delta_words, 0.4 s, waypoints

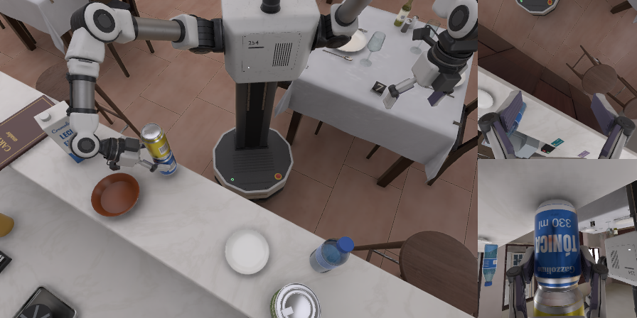R -221 745 424, 80 57 16, -20 0 98, 60. L 400 504 433, 0 100 0, 100 0 8, 96. Camera 818, 1 87 49, 100 -1 0

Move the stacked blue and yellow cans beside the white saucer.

R up 7 near 1 tipaway 0 close 10 L left 1
